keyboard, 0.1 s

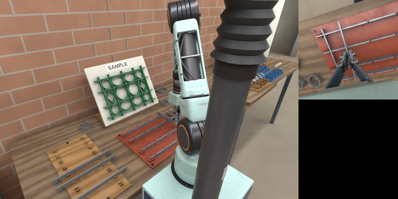R 153 594 848, 0 100 0, -75 0 -67, 5. Base. Camera 650, 0 48 88, 100 0 0

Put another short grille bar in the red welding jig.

> f2 x5
